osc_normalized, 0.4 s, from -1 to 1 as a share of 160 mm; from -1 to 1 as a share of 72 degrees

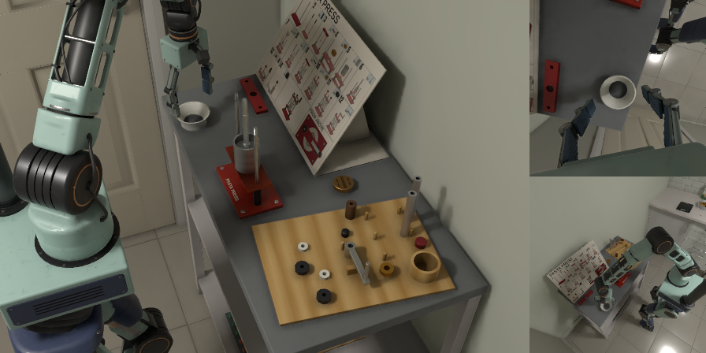R 354 415 75, 0 -1 -100, -87 -50 0, 101. Base. Camera 82 -848 1089, 24 66 -71, 94 -35 -1

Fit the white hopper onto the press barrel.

[0.001, 0.004, -0.012, 0.001, 0.006, 0.000, -0.46, 0.000, 0.000, 0.000]
